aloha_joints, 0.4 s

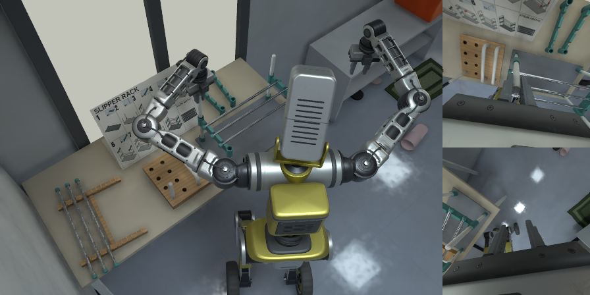R joints 108 49 -87 74 97 -110 30, 500 -329 329, 0 0 -100, -5 -100 0, 40. L joints 106 61 -83 102 102 -108 79, 417 297 303, 1 1 -100, 57 -82 0, 15. Torso joints 338. Base. Camera -605 269 1573, 53 -3 -85, -5 -100 0
[1.846, 1.058, -1.455, 1.785, 1.779, -1.885, 1.373, 0.13, 1.887, 0.852, -1.513, 1.288, 1.697, -1.914, 0.517, 0.36, 0.338, 0.000, 0.000, 0.000]

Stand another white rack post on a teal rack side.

[1.793, 1.081, -1.470, 1.821, 1.742, -1.829, 1.373, 0.00, 1.887, 0.852, -1.513, 1.288, 1.697, -1.914, 0.517, 0.36, 0.338, 0.000, 0.000, 0.000]
